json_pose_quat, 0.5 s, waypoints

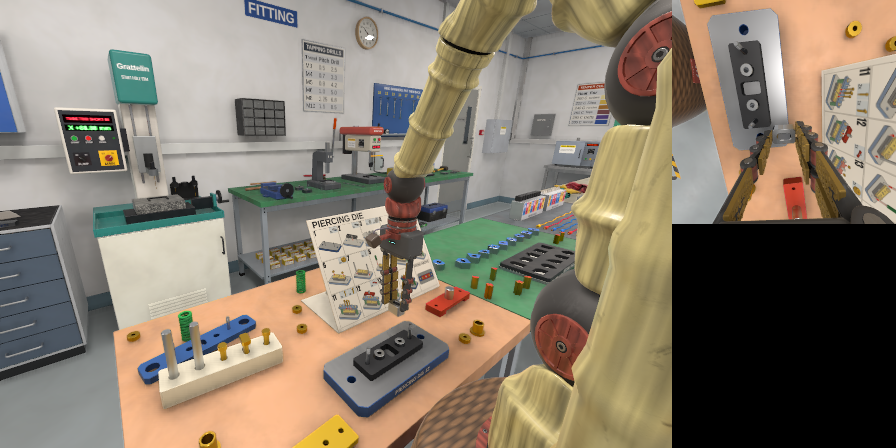R 444 -108 112, 0 -1 -100, 100 9 0, 36. Base. Camera -44 337 496, 83 -47 -29, -49 -87 1
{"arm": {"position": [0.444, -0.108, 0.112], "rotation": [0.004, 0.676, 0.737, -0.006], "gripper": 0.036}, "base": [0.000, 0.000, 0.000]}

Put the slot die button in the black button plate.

{"arm": {"position": [0.377, -0.036, 0.104], "rotation": [0.003, 0.655, 0.755, -0.001], "gripper": 0.000}}
